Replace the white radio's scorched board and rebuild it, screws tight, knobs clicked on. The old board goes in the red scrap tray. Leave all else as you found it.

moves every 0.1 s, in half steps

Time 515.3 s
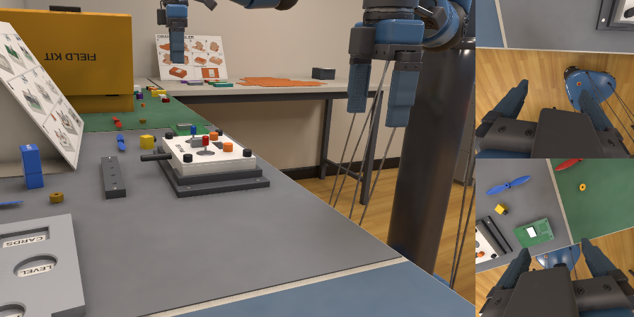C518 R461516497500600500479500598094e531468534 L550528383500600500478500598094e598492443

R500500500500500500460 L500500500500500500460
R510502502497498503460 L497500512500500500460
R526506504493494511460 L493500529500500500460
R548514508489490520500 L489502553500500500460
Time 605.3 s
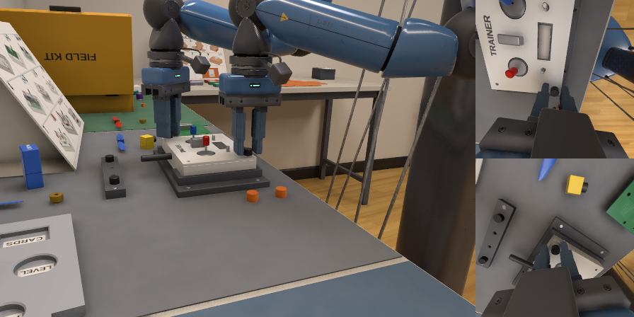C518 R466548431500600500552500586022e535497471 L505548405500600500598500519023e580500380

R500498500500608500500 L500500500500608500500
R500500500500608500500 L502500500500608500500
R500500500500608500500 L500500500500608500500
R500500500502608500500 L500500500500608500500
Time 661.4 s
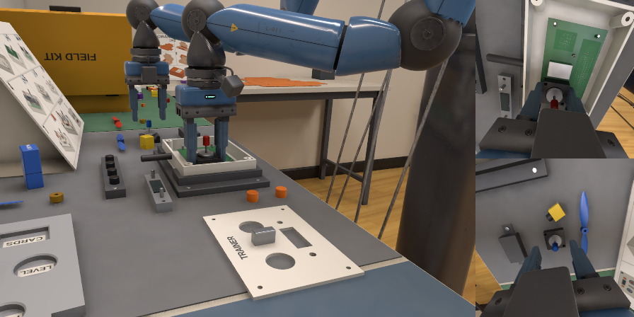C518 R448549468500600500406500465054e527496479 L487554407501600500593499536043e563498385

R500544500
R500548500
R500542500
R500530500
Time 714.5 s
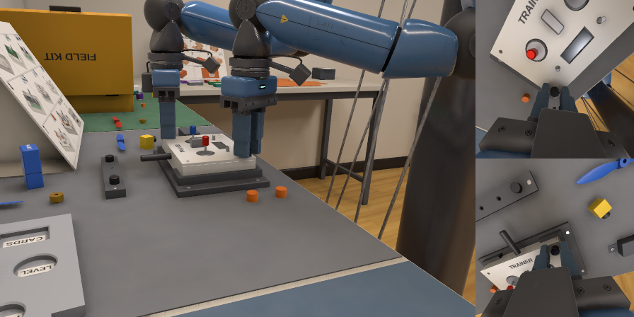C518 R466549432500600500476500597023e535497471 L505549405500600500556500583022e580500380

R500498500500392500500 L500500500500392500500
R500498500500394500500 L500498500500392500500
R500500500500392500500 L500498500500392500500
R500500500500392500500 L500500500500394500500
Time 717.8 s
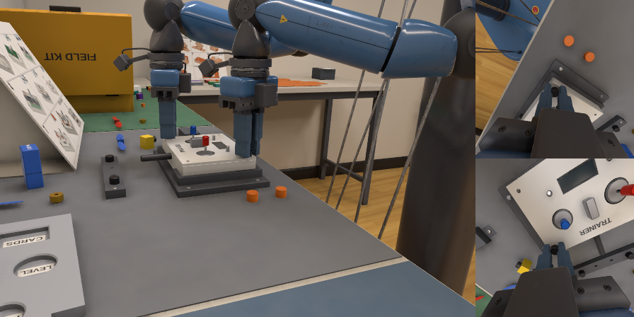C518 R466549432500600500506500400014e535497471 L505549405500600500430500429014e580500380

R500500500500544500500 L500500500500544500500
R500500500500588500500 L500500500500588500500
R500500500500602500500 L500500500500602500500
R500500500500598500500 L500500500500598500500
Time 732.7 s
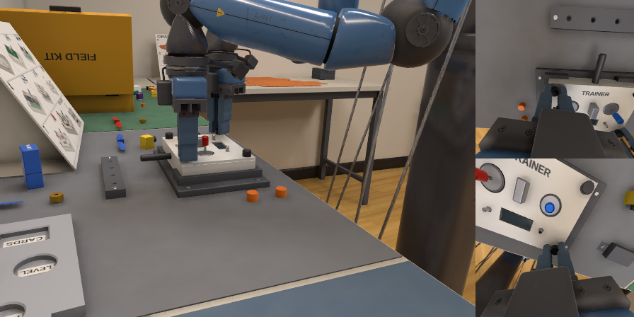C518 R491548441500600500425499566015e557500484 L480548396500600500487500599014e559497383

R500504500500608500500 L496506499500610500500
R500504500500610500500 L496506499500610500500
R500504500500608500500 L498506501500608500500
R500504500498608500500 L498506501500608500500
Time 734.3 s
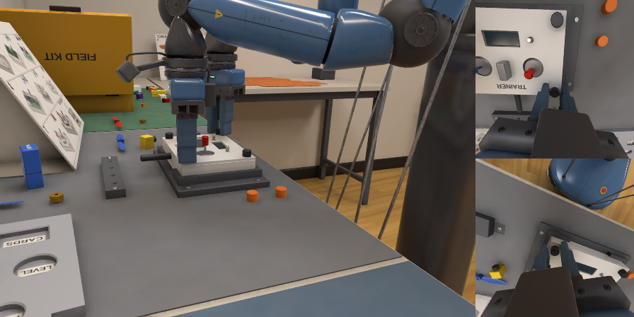C518 R491549441500600500583500445023e557501484 L480549396500600500525500403022e558497383

R500500500500400500500 L500500500500400500500
R500498500500392500500 L500498500500394500500
R502498500500392500500 L500498500500392502500
R500500500500392500500 L500500500500392502500
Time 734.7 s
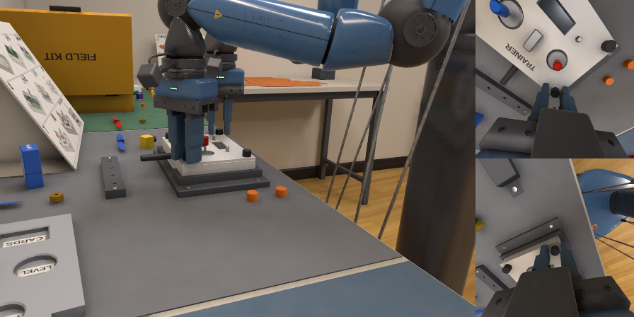C518 R491549441500600500598500521023e558501484 L480549395500600500587500450022e558497383

R500500500500392500500 L502500500500392500500
R500500500500394500500 L500500500500392500500
R500500500500392500500 L500500500500392500500
R500500500500392498500 L500500500500392500500
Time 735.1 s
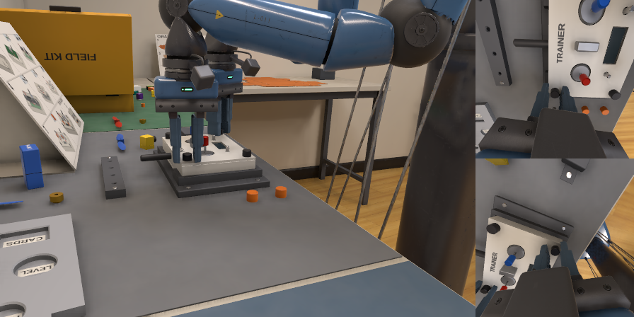C518 R491549441499600500551500586023e558501484 L480549396500600500595500531022e559497383

R500500500500392498500 L500498500500392500500
R500500500500394500500 L500500500500394500500
R500500500500392500500 L500500500500392500500
R502500500500392500500 L500500500500392500500
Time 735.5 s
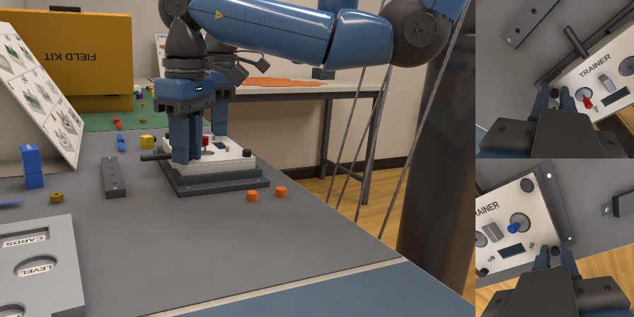C518 R491549441500600500471500596023e557501484 L480549395500600500542500591022e558497383

R500500500500392500500 L500500500500392500500
R500500500500392500500 L500500500500392500500
R500500500500394500500 L500500500500394500500
R500500500500394500500 L502500500500394502500
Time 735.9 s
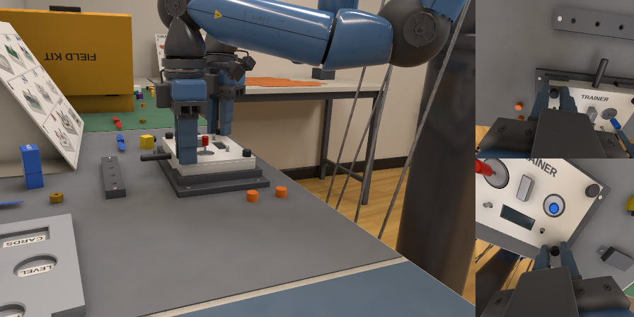C518 R491549441500600500410500543023e558500484 L480549396500600500461500592022e558497383

R500498500500392500500 L502500500500392502500
R502498500500392500500 L500498500502392500500
R502500500500392500500 L500498500502392500500
R500500500500392500500 L500500500500392500500
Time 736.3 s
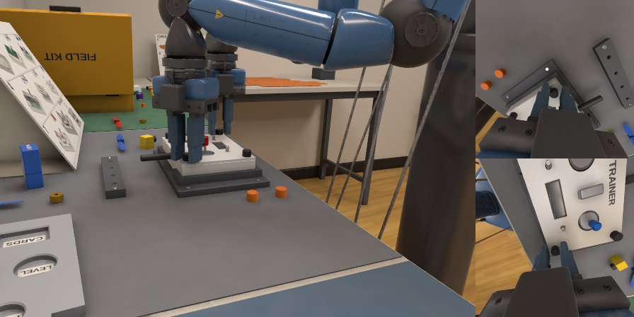C518 R491549441500600500407500463023e558500484 L480549396500600500406500534022e559497383

R500500500500392500500 L500500500500392500500
R500500500500392500500 L500500500500392500500
R500500500500392500500 L500500500500392500500
R500500500500392500485 L500500500500392500485
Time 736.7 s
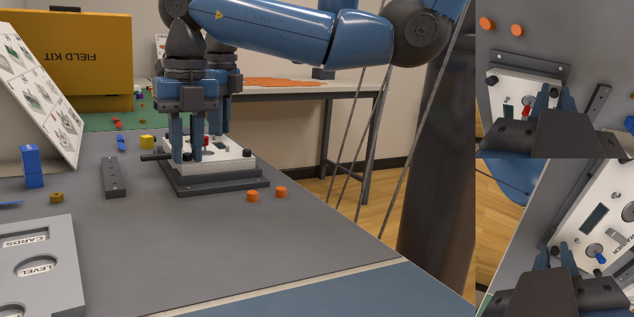C518 R491549441500600500465500406023e558501484 L480549396500600500412500453022e558497383

R500500500500392500500 L500498500500392500500
R500500500500402500500 L500500500500402500500
R500498500500440500500 L500500500500440500500
R500498500500478500500 L500500500500478500500
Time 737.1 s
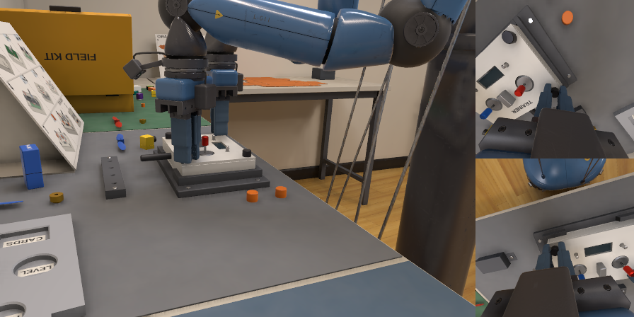C518 R491549441500600500531500405015e557501484 L480549396500600500460500408015e558497383

hold
hold
hold
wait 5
R500498500500546500500 L500500500500546500500
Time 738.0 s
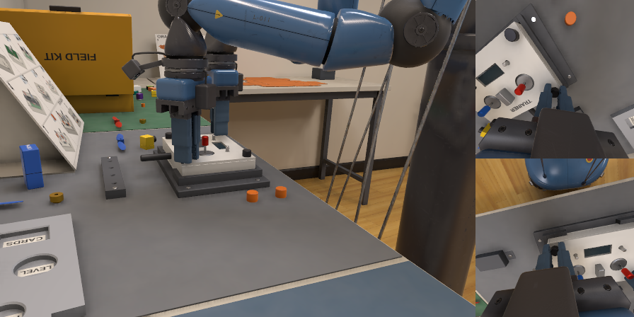C518 R491549441500600500533500406015e558501484 L480549396500600500462500408014e558497383

R500498500500592500500 L500500500500592500500
R500498500500606500500 L500500500500606500500
R500496500500608500500 L500500500500608500500
R500496500500608500500 L500500500500608500500
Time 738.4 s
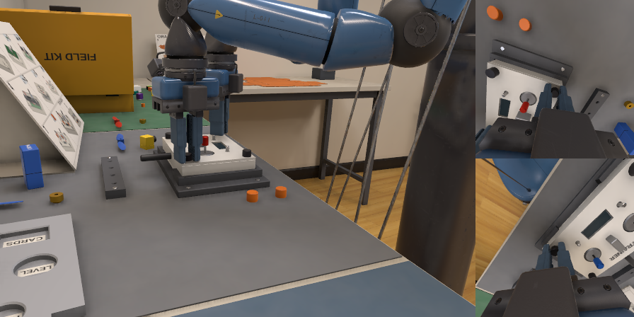C518 R491549441500600500458500409015e558501484 L480549396500600500408500460014e558497383

R500498500500608500500 L500500500500608500500
R500498500500608500500 L498500500500608502500
R500498500500608500500 L498500500500608500500
R500498500500606500500 L498500500500606500500
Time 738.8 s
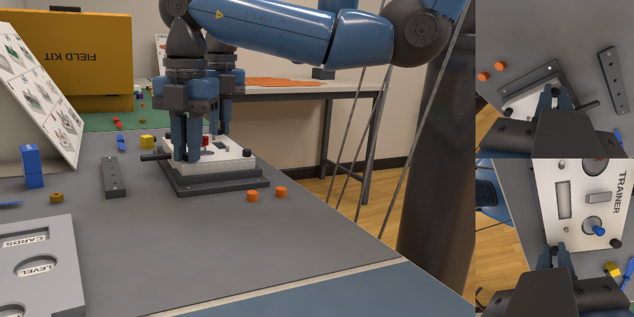C518 R491549441500600500405500469015e558501484 L480549396500600500408500540014e558497383

R500498500502608500500 L498500500500606500500
R500498500502608500500 L498500500500608500500
R500498500500608500500 L498500500500608500500
R500498500500608500500 L498500500500608500500
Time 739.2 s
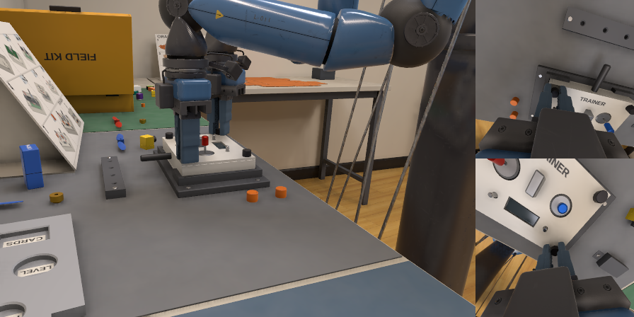C518 R491549441500600500413500549015e557501484 L480549396500600500467500595014e559497383

R500498500500608500500 L498500500500608500500
R500498500500606500500 L498500500500608500500
R500498500500606500500 L498500500500608500500
R500498500500608500500 L498500500500606500500
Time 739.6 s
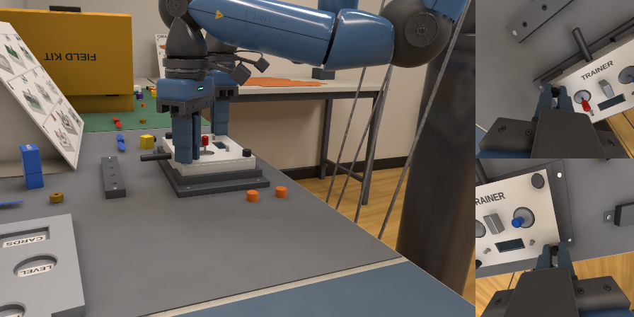C518 R491549441500600500477500597015e557501484 L480549395500600500548500588014e558497383

R500498500500608500500 L498500501500608502500
R500498500500608500500 L498500501500608502500
R500496500500608500500 L498500501500608500500
R500496500500608500500 L498500501500608500500
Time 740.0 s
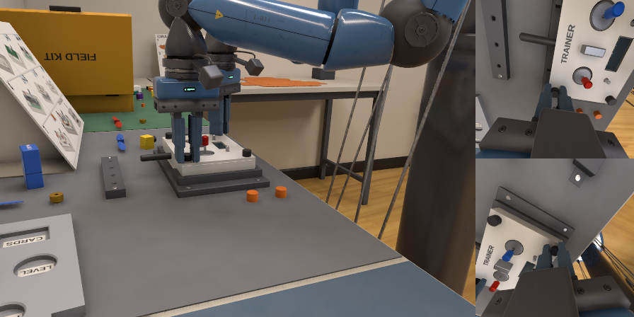C518 R491549441500600500557500582015e557501484 L480549395500600500597500524014e558497383

R500498500500608502500 L498500501500608502500
R500498500500608502500 L500500502500608502500
R500496500500608500500 L500500502500606500500
R500496500500608500500 L500500502500608500500
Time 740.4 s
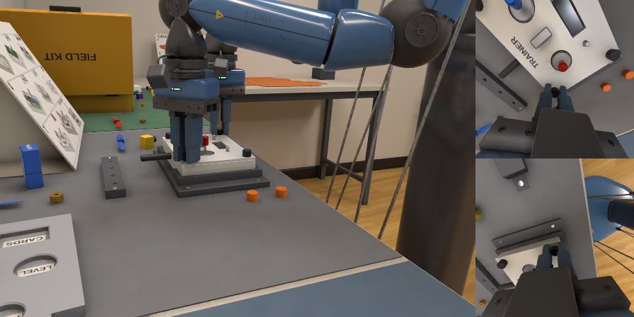C518 R491549441500600500597500524015e557501484 L480549395500600500589500454014e558497383

R500498500500606500510 L500500502500608500510
R500498500500606502508 L500500500500608500508
R500498500500592502500 L500500500500592500500
R500496500500516500500 L500498500500516500500
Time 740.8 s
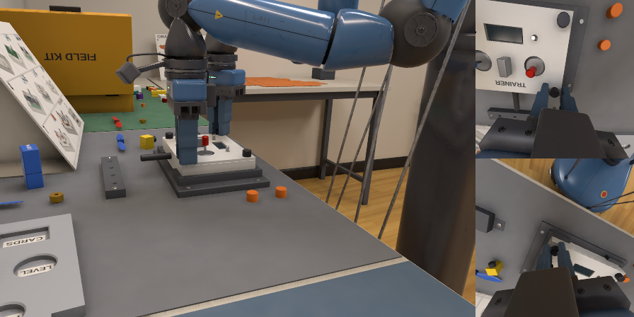C518 R491549441500600500584500446015e558501484 L480549395500600500527500404024e558497383

R500496500500434500500 L500498500500434500500
R500500500500400500500 L500500500500398500500
R502500500500392500500 L500500500500392500500
R500500500500392500500 L500500500500392500500
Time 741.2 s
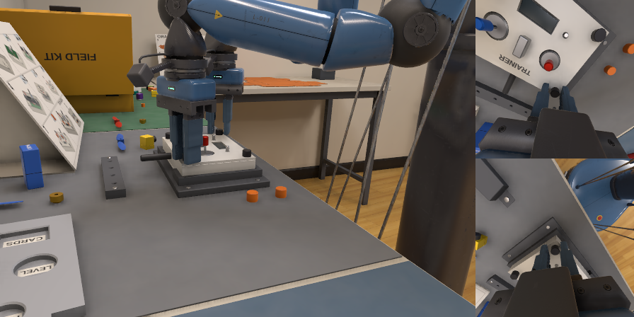C518 R491548441500600500600500500023e558500484 L480549396500600500575500434022e558497383

R500500500500392500500 L502500500500392500500
R500500500500392500500 L502500500500392500500
R502500500500394500500 L500498500500394500500
R502500500500394500500 L500498500500394500500
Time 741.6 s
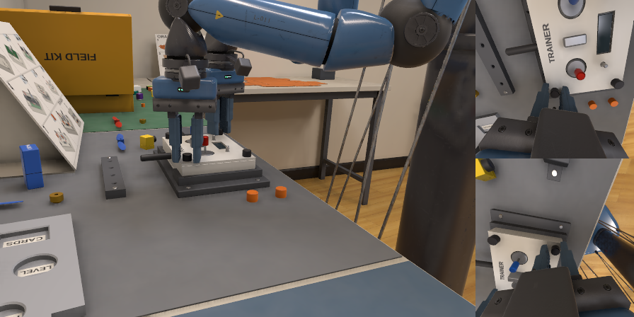C518 R491549441500600500567500574023e558500484 L480549396500600500599500510022e559497383

R500500500500392500500 L500500500500392500500
R500500500500392498500 L500500500500392500500
R500498500500392500500 L500500500500392500500
R500498500500392500500 L500500500500392500500
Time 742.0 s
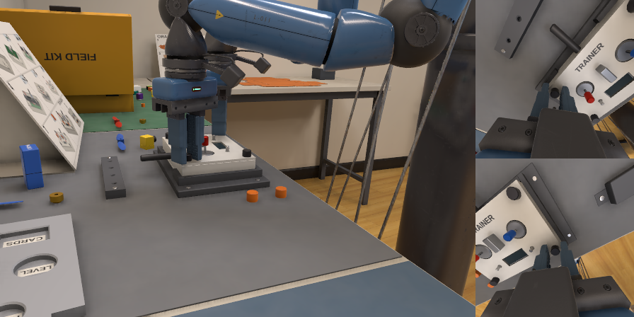C518 R491549441500600500491500600023e558500484 L480549396500600500559500580022e559497383

R500500500500392500500 L500498500500392500500
R500500500500394500500 L500498500500394500500
R500500500500394500500 L500498500500394500500
R500500500500392500500 L500498500500392500500
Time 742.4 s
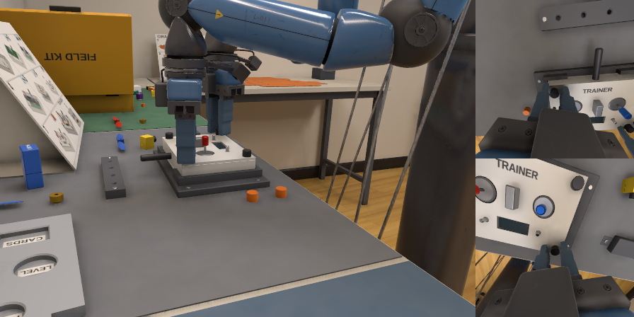C518 R491549441500600500421500561023e558501484 L480549396500600500481500598022e558497383

R500500500500392500500 L500498500500392500500
R500498500500392500500 L502500500500392500500
R500498500500392500500 L502500500500392500500
R500500500500392500500 L500500500500392500500
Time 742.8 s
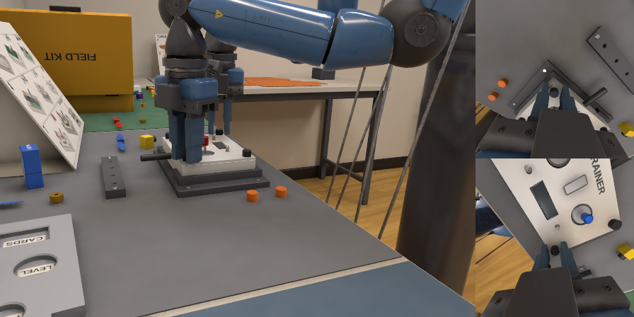C518 R491548441500600500402500482023e557501484 L480549396500600500415500552022e558497383

R500500500500392500500 L500498500500392500500
R500500500500394500500 L500498500500394500500
R500500500500392500500 L500500500500392500500
R502498500500392500500 L500500500500392502500
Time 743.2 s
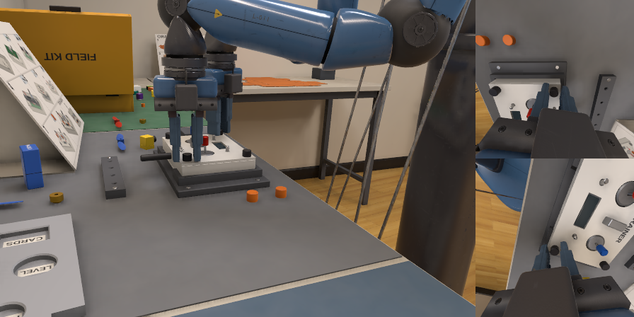C518 R491549441500600500447501415023e557501484 L480549396500600500404500472022e558497383

R502498500498394500485 L500500500500392502485
R500500500498394500500 L502500500500394500500
R500500500500400500500 L500500500500400500500
R500500500500438500500 L500498500500438500500
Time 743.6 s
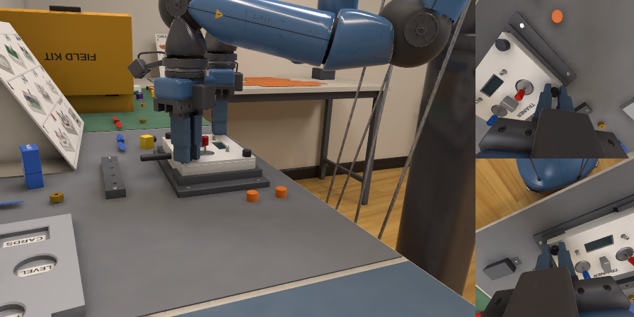C518 R491549441500600500523500403015e557501484 L480549396500600500453500412015e558497383

R500500500500478500500
hold
L500498500500500500500
hold
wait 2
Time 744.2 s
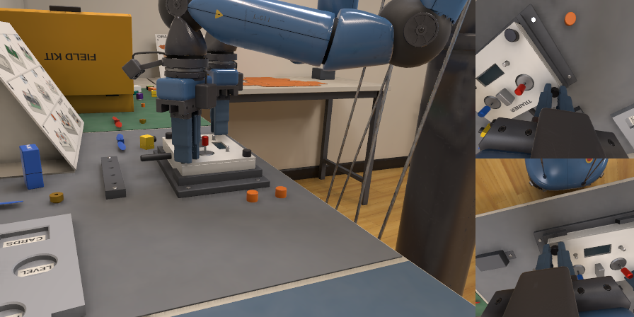C518 R491549441500600500533500406014e557501484 L480549396500600500462500408014e558497383

R500500500500546500500 L500498500500546500500
R500500500500592500500 L500498500500592500500
R500500500500606500500 L500498500500606500500
R500500500500608500500 L500498500500608500500
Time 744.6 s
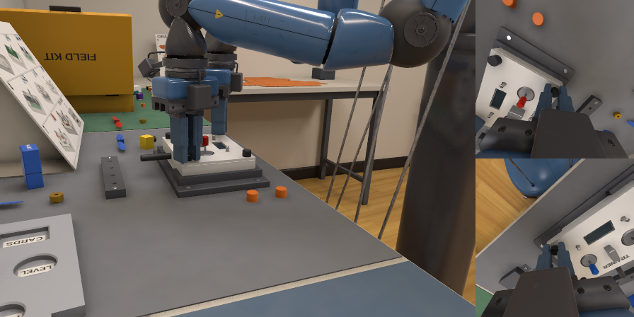C518 R491549441500600500478500402014e557501484 L480549396500600500419500442014e558497383

R500500500502608500500 L500498500500608500500
R500500500502608500500 L498498500500608500500
R500500500500606500500 L498498500500606500500
R500500500500608500500 L498498500500606500500
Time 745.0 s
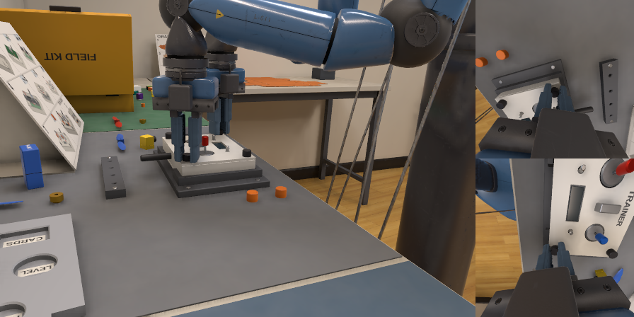C518 R491549441500600500413500450014e558501484 L480549396500600500402500520014e559497383

R500500500500608500500 L498498500500608500500
R500500500500608500500 L498498500500608500500
R500500500500608500500 L498498500500608500500
R500500500500606500500 L498498500500608500500
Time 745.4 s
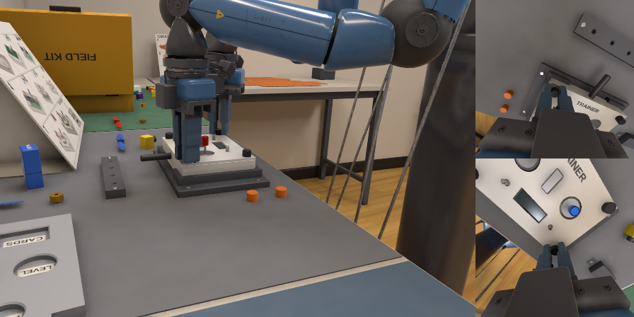C518 R491549441500600500405500531014e558500484 L480549396500600500449500586014e559497383

R500498500500606500500 L498498500500606500500
R500498500500608500500 L498498500500606500500
R500498500500608500500 L498498500500608500500
R500500500500608500500 L498498500500608500500
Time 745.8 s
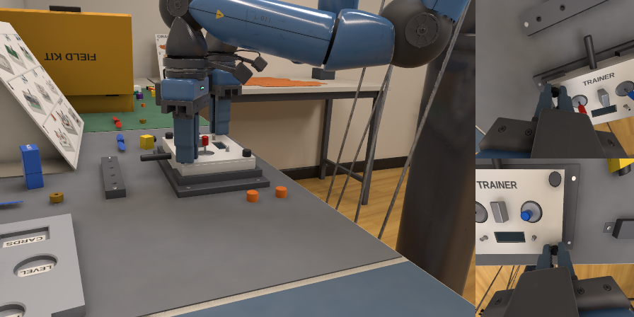C518 R491549441500600500458500591014e558501484 L480549396500600500529500596014e559497383

R500500500500608500500 L498498500500608500500
R500498500500608500500 L498498500500608500500
R500498500500608500500 L498498500500608500500
R500498500500608500500 L498498500500608500500
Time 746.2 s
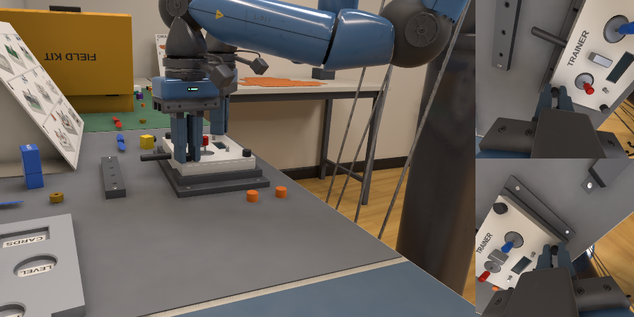C518 R491549441500600500539500592014e558501484 L480549395500600500590500544014e559497383

R500498500500608500500 L498498500500608500500
R500500500500606500500 L498498500500606500500
R500500500500606500500 L500498500500606500500
R500498500500608500500 L500498500500608500500
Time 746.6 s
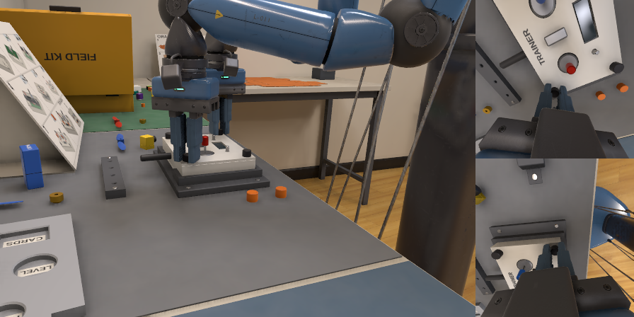C518 R491549441500600500590500544014e558501484 L480549395500600500596500473015e558497383

R500498500500608500500 L500498500500608500500
R500498500500608500510 L500498500500608500510
R500498500500608500508 L500498500500608500508
R500498500500592500500 L500498500500592500500
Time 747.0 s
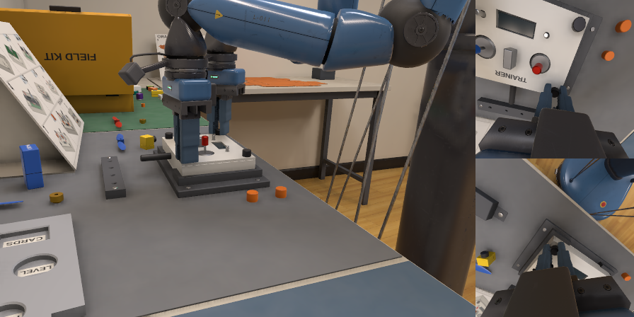C518 R491549441500600500589500454018e558501484 L480549396500600500536500407015e558497383

R500498500500516500500 L500498500500516500500
R502500500500434500500 L500500500500434500500
R502500500500398500500 L500500500500398500500
R500500500500392500500 L500500500500394500500
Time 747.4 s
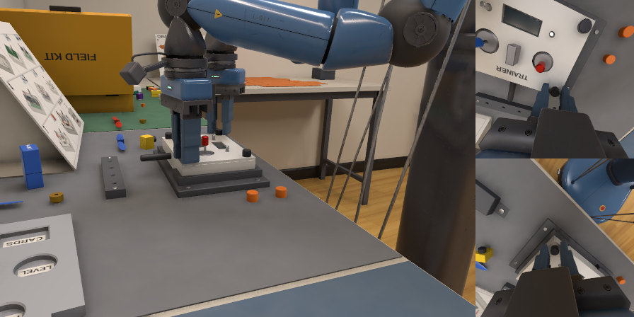C518 R491549441500600500598500480022e558500484 L480549396500600500560500420022e558497383

R500500500500392500500 L502500500500394500500
R500500500500394500500 L502500500500392500500
R500500500500394500500 L500498500500392500500
R500500500500392500500 L500498500500392500500
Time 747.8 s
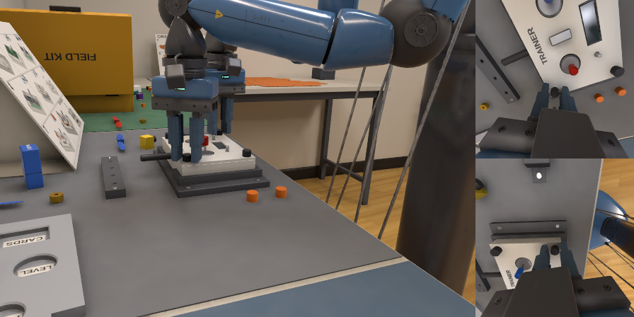C518 R491549441500600500581500558022e558500484 L480549396500600500599500490022e558497383

R500500500500392500500 L500500500500392500500
R502498500500392500500 L500500500500392500500
R502498500500392500500 L500500500500392500500
R500500500500392500500 L500500500500392500500
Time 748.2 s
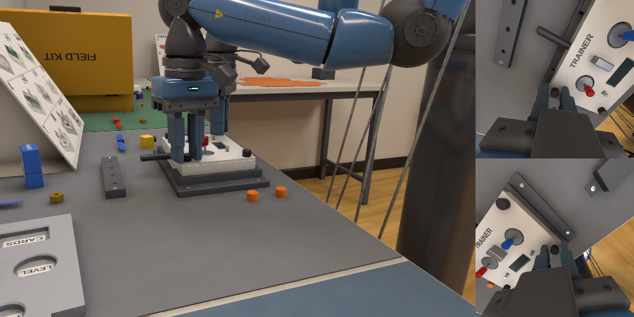C518 R491548441500600500512500599022e558500484 L480549396500600500575500567022e558497383

R500500500500392500500 L502500500500392500500
R500500500500394500500 L500498500500394500500
R500500500500394500500 L500498500500394500500
R500500500500392500500 L500500500500392500500
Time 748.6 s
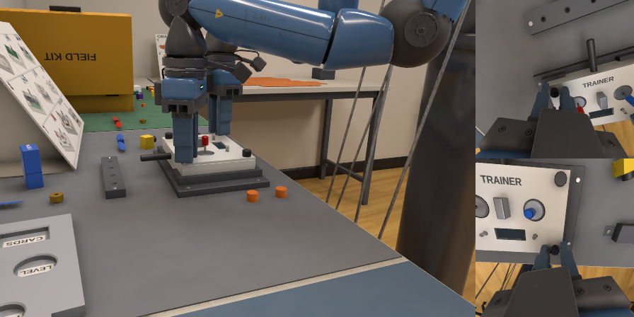C518 R491549441500600500435500576022e558500484 L480549396500600500502500600022e558497383

R500498500500392500500 L500500500500392500500
R500498500500392500500 L500500500500392500500
R500500500500392500500 L500500500500392500500
R500500500500392500500 L500498500500392500500
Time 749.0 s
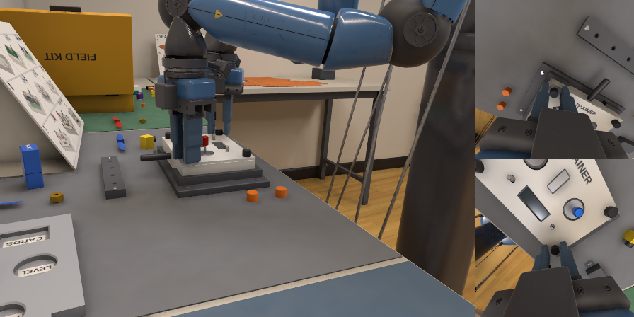C518 R491549441500600500400500503022e558501484 L480549396500600500427500569022e558497383

R500500500500392500500 L500498500500392500500
R500500500500392500500 L502500500500392500500
R500498500500392500500 L502500500500394500500
R500498500500394502500 L500500500500394502500
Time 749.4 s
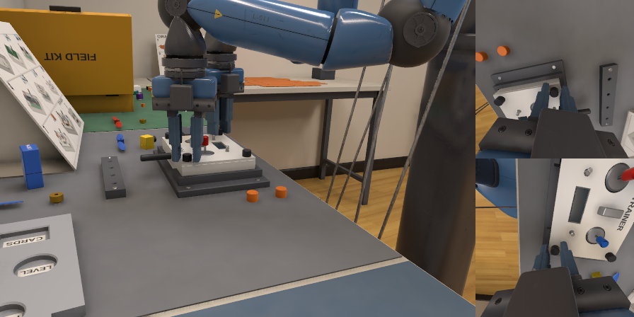C518 R491549441501600500430500428022e557501484 L480549396500600500400500493022e558497383

R500500500500394502500 L500500500500392502500
R502500500500392500486 L500498500500392500485
R502500500500392500500 L500498500500392500500
R500500500500400500500 L500500500500400500500
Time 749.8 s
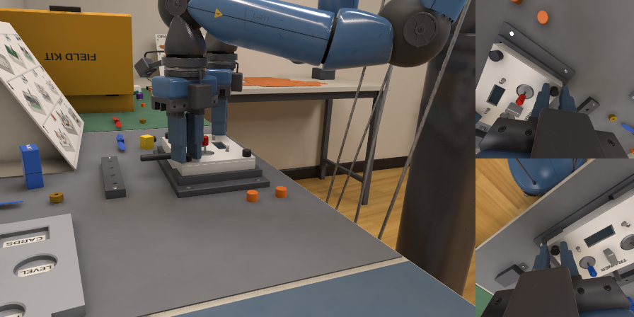C518 R491549441500600500506500400022e558500484 L480549396500600500438500421016e558497383

R500500500500438500500 L500500498500440500500
L500500500500480500500
hold
R500498500500500500500
hold
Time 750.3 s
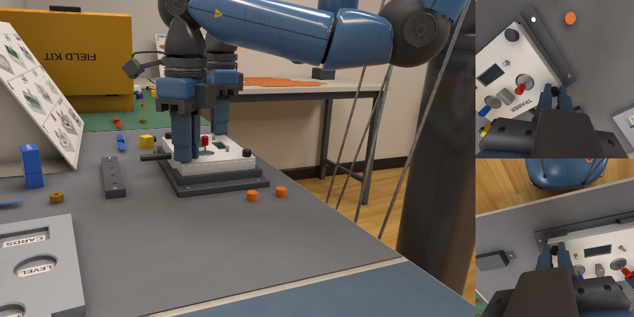C518 R491549441500600500533500406014e558501484 L480549396500600500461500408014e558497383

hold
R500498500500546500500 L500500500500546500500
R500498500500592500500 L500500500500592500500
R500498500500606500500 L500500498500606500500
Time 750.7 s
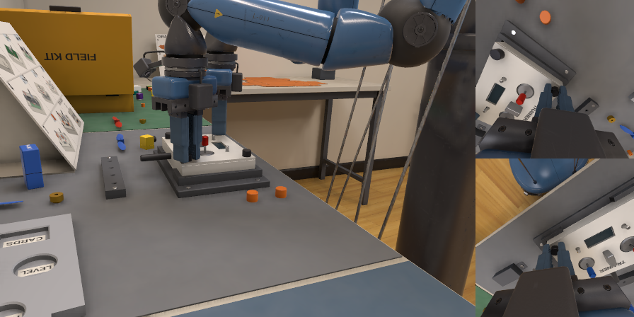C518 R491549441500600500489500401014e558501484 L480549396500600500425500434014e558497383

R500498500500608500500 L500500498500606500500
R500498500500608500500 L500500498500608500500
R500498500500608500500 L500500498500608500500
R500498500500608500500 L499500498500608500500
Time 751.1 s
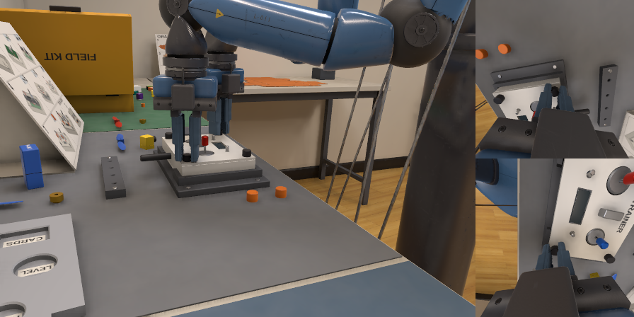C518 R491549441500600500425500433014e558501484 L480549396500600500400500500014e559497383

R500498500500608500500 L499500498500608500500
R502498500500608500500 L499500498500608500500
R502498500500608500500 L498500500500606500500
R500498502500608500500 L498500500500606500500
